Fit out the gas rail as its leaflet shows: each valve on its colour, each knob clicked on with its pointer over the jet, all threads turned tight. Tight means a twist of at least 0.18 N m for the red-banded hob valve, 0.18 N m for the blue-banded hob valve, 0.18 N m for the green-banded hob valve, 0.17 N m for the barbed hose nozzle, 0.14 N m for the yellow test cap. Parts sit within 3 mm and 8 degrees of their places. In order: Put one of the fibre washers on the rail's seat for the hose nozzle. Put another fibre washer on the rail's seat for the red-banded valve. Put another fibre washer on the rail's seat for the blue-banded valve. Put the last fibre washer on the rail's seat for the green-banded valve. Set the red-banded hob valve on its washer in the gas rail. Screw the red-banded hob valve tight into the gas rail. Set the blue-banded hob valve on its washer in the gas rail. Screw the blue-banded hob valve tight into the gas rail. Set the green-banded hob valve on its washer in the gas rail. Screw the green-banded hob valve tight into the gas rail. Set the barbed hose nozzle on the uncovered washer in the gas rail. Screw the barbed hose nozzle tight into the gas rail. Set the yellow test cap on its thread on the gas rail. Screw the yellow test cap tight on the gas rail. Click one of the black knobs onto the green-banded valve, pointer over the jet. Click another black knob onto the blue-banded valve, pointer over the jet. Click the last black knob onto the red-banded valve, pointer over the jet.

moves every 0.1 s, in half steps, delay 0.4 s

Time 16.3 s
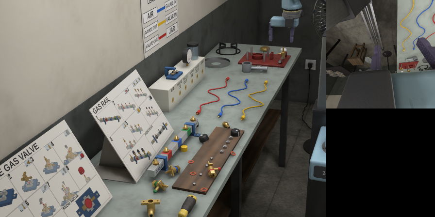C523 R626645749500600501408500540072e684585693

hold
B504500500
B514500500
B529500500
B542500500
B551500500
B557500500
B558500501
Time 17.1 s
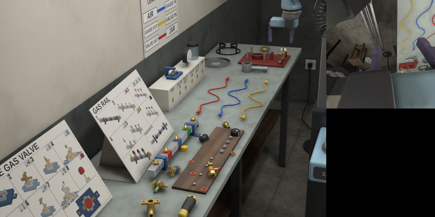C523 R625646746500600500408500540072e683585691

B555500501
B548500500
B538500500
B526500500
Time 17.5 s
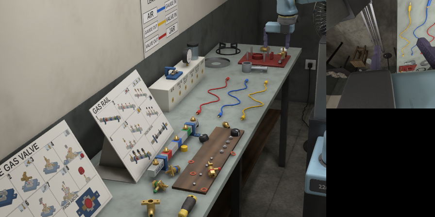C523 R616645725500600500408500540072e675585672

B512500500
hold
hold
hold
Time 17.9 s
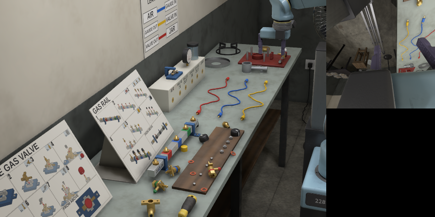C523 R608645707501600501408500540072e666585652

hold
hold
hold
R498498499
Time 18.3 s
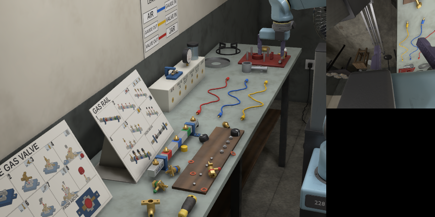C523 R607645706500600501408500540072e665585649

R497496497502502501500
R493494496502506501500
R490490492504508501500
R486486491504510501500
R483484488505512504500e496494486
R479482487505512504500e496494486
R478480484507514504500e494490481
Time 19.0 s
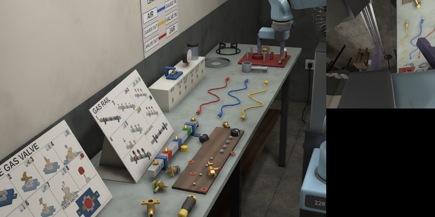C523 R606645705500600501409500542072e664585648

R471478480507518504500e489486477
R470476477507520504500e487486475
R466476476508522507500e486486472
R463476473508522507500e483486469
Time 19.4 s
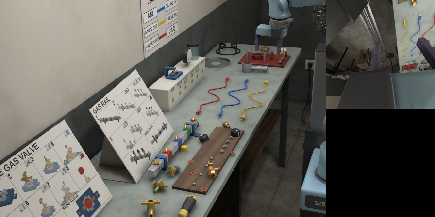C523 R603641703498600505413496549072e663583645

R460478468508524507500e479486468
R456480466508526507500e479486468
R453480463506526508500e475486468
R450482460505528510500
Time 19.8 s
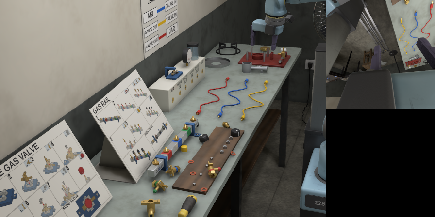C523 R596636698495599511421489561072e661580640

R449486457505528510500
R446490454505528510500
R442494453505530510500
R443498451502532511500e462488464
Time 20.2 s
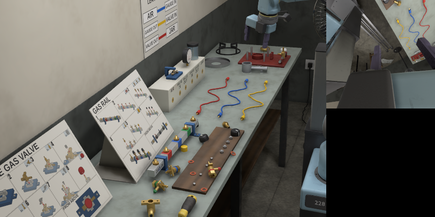C523 R587632690492598518435481574072e656577632

R441504449501532511500e458490463
R439512448501532511500e457492464
R440516446501532511500e456494466
R441522444498532512500e455496470
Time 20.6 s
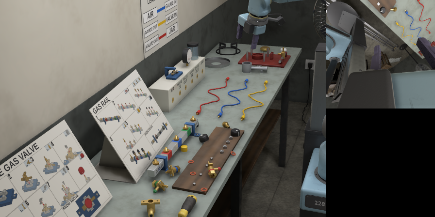C523 R575629681490596524455474585072e649574625

R441528444496534511500e453498471
R443532445494534511500
R445538445494534511500
R447544444493534508500
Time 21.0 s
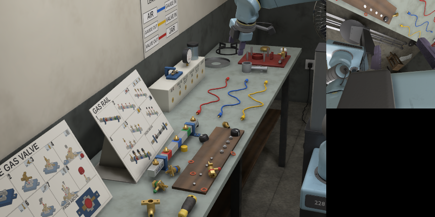C523 R562631669488595528479470593072e640573617

R451548445491534508500
R453552446491534508500e452508486
R458554448491534508500e454508493
R460558449489538507500e450510492
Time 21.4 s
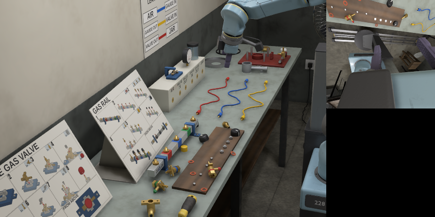C523 R548640656487595528509473596072e626573610

R462560449489536507500e450510492
R470558452488534504500e454512493
R474558453488534504500e453514495
R475558456489532502500e456514498
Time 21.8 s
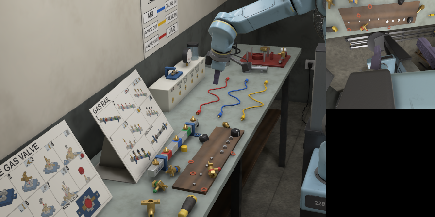C523 R540650646489596525531479593072e618574607

R481556458489532502500e458514500
R484554461489532501500e461514502
R486550459489530501500e463514502
R489548463489528501500e465514503
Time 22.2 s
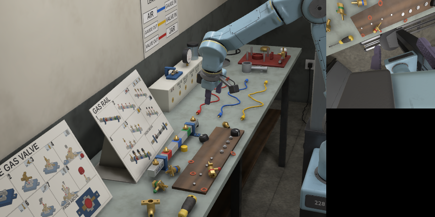C523 R532663635491598520555488583072e608576606

R493546466488526498500e468514506
R494542468490524499500e470514507
R495538471490524499500e473512506
R496532473492522497500e477510505
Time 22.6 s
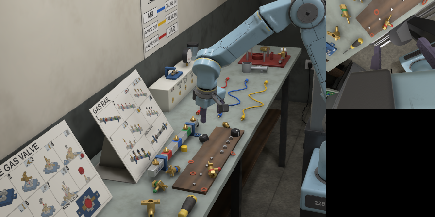C523 R528674626494599513573495568072e599580606

R498530476492520497500e479512506
R497526478494516498500e484510505
R499522483494514498500e485508506
R499518485494512498500e488506504
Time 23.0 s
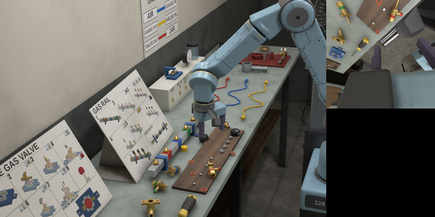C523 R527684619497600507585499553072e592582607

R499512489496510499500e491504503
R501508492498506499500e493502502
R499506496498504499500e496502501
Re497502501
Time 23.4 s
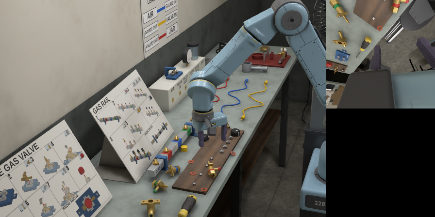C523 R527690615499600502591500541072e588585608

hold
R500500500
hold
hold
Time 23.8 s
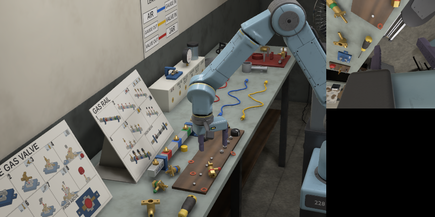C523 R526692613500600500593500536072e587585608

R500496500
R498490499500502500496
R494516494500508500500
R489562490500516500460
R485598489500524500500
R485612489502528501500
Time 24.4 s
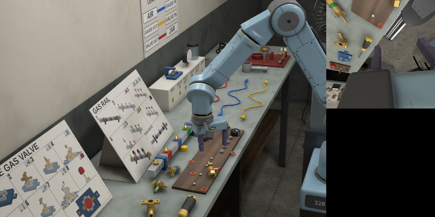C523 R526691613500600500594500535072e587585608

R490604492502524501500
R495580496500514500500
R500550500499508502500
R500526500
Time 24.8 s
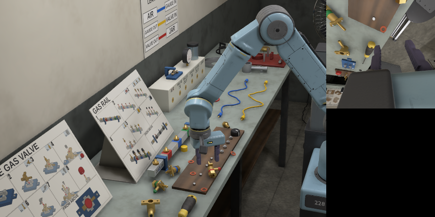C523 R524706611500600500598500522043e579591606

R501510498
R500504500
hold
hold
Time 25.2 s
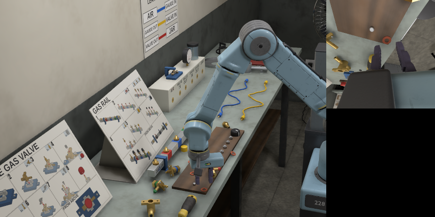C523 R523722610499600500599500512032e566601604

hold
R501502498
R501508498499500497500
R503512499
R502512501
R502510501
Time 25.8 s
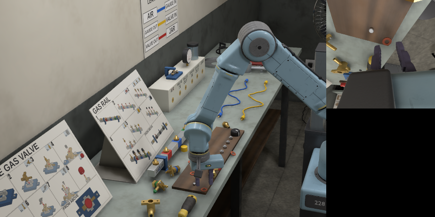C523 R523722610499600500599501512032e566601604

R502510501
R502510501
R500510500
R500508500
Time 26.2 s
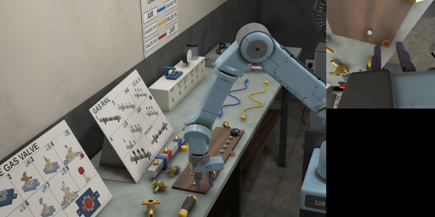C523 R523725610501600500599500512032e564603604

R500506500
R500506500
R500506500
R500500500
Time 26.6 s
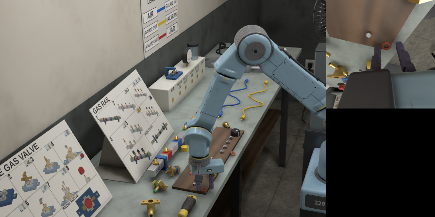C523 R523727610501600500599499512032e563604605

hold
hold
hold
hold
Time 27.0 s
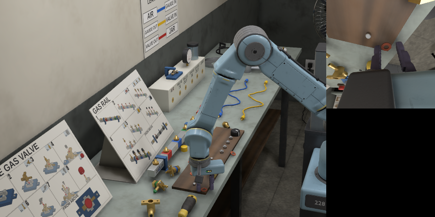C523 R523727610500600500599500512032e563605605

hold
R500500500500500500487
hold
hold
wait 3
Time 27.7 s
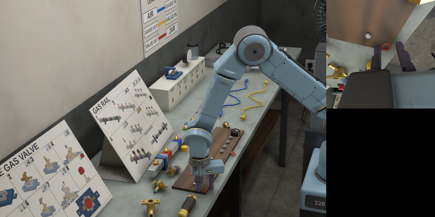C523 R523727610501600500599499512029e563604605

R500494500
R497482503500498500500
R485460514500486500500
R465444528500470500500
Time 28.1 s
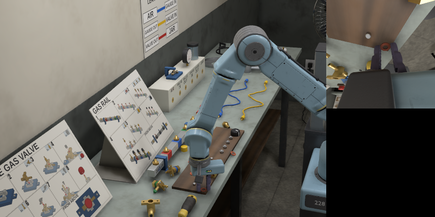C523 R523727610501600500599499512021e563604605

R442440546500450500500
R423444560500434500500
R413454570499426502500
R410462573499422502500
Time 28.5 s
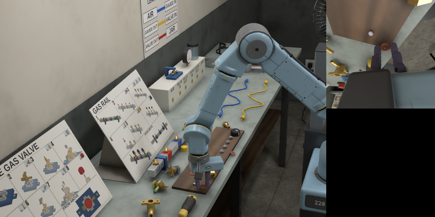C523 R521721612501600500598500519021e566601607

R411472571500426500500
R414482568502432501500
R433504554501450503500
R457520534499470502500
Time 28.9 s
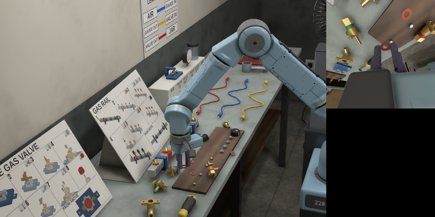C523 R504710625500600500577500564021e564605620

R478522516500484500500
R492516504
R501508498
hold
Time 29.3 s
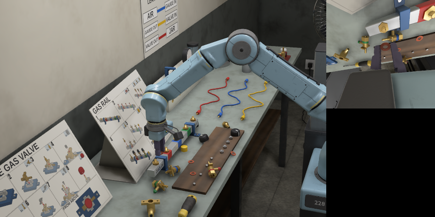C523 R488708638500600500543500590021e557615629

hold
hold
R499508497
R499514497e497508508
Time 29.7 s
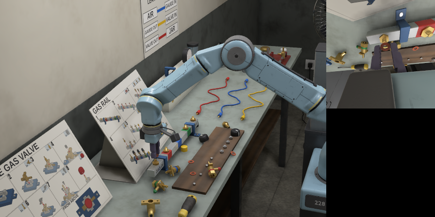C523 R486711639500600500538500592021e556617630

R498512499
hold
R500500500
hold
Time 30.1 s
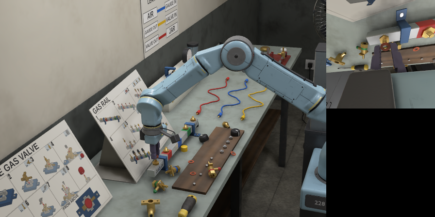C523 R486712639500600500538500592021e555618630

R500500500
R500504500
R500510500
R500512500
R500510500
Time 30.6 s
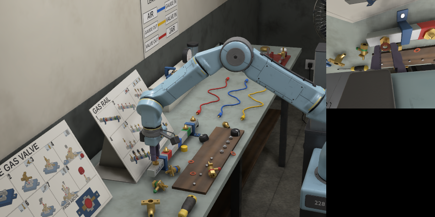C523 R486713639500600500538500592021e555619631

R500510500
R500510500
R500512500
R500510500
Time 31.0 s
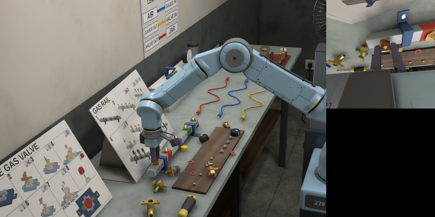C523 R486715639500600500539500592021e554619631

R500506500
hold
hold
R500500500
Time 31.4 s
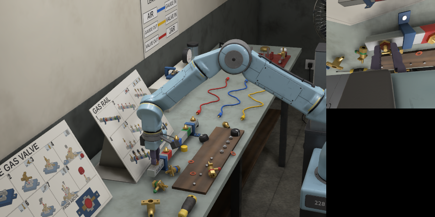C523 R486717639500600500539500592021e554621631

hold
hold
hold
R500500500500500500508
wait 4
R499496496
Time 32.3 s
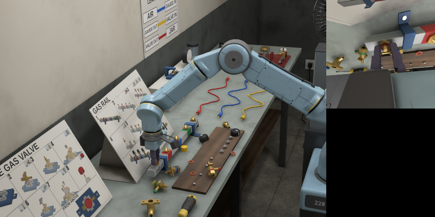C523 R486717639500600500539500592023e554621631

R504486493500506500500
R522466491500518500500
R549458491500538500503
R584474490499560502500
R604504491500576500500
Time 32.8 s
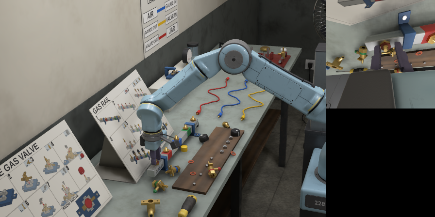C523 R486717639500600500539500592029e554620631

R606528493500578500500
R589542494500568500500
R558548498500546500500
R527544501501524498500
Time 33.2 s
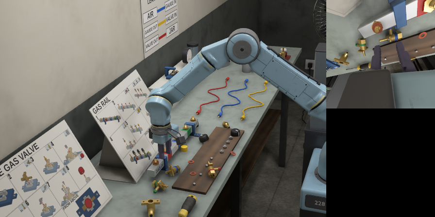C523 R496710637499600500562500578032e561609627

R508532501499510497500
R501516498
hold
hold
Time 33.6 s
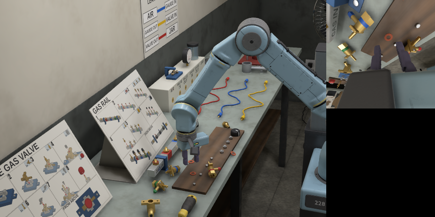C523 R516719636499600501592501539032e564604622

hold
hold
R499504502
R499508502
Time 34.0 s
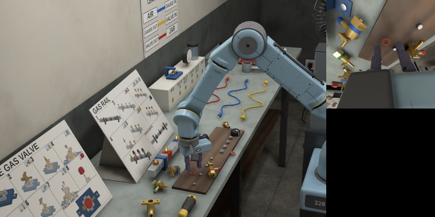C523 R516722636500600500593500536032e563606622

R499510502500498500500
R500510500
R500512500
R502512501
R502510501
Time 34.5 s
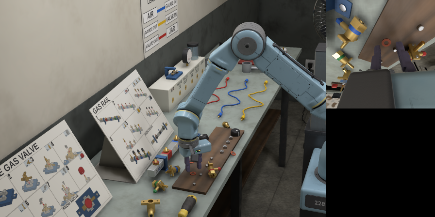C523 R516724636500600500593500537032e563606623

R502510501
R500510500
R500506500
R500500500
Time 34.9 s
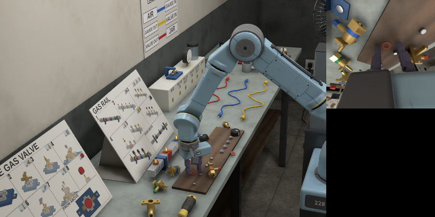C523 R516726636500600500593500537032e562608623

hold
hold
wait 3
R500500500500500500487
hold
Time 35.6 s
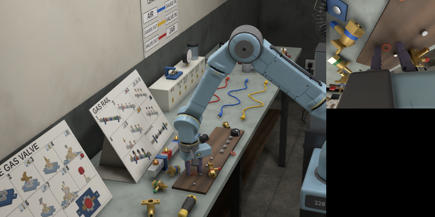C523 R516727636500600500593500537032e561609623

hold
hold
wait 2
R500494500
R497482503500498500500
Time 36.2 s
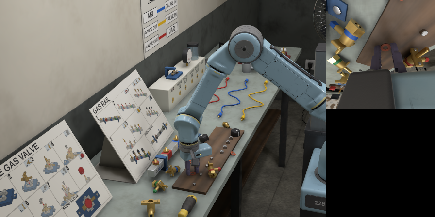C523 R516727636500600500593500537021e561608623

R489458513500484500500
R475438530500468500500
R457434553500448500500
R440438573500432500500
R430452582500428500500
R433468581502432501500
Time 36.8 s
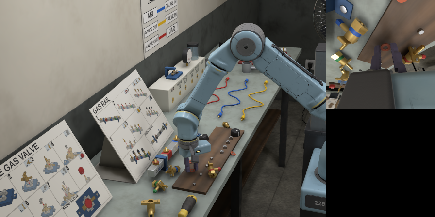C523 R515723637500600500591500542021e563606624

R448496561502448501500
R467518542500468500500
R483524518500484500500
R496518507
